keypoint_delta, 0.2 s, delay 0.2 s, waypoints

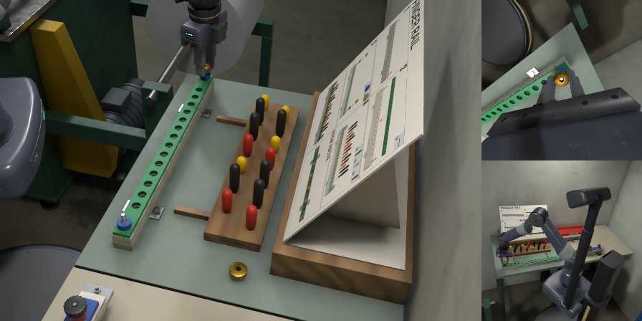R -51 672 1047, 1 100 0, 51 0 86, 28. Base. Camera 745, 3 67 74, 100 -4 0

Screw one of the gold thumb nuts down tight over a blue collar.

R500503500489499537508499465 B500500500
